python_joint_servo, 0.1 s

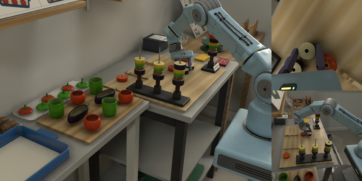R joints 26 60 -14 68 -19 112 -33, 522 -267 35, -43 45 -78, 72 69 0, 52. Torso joints 464. Camera -20 1098 636, 45 -78 -45, -86 -51 2
arm.servo_j([0.456, 1.045, -0.240, 1.188, -0.339, 1.961, -0.580])
arm.gripper.move(0.052)
torso.move(0.464)

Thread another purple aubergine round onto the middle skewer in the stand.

arm.servo_j([0.455, 1.045, -0.241, 1.193, -0.333, 1.951, -0.575])
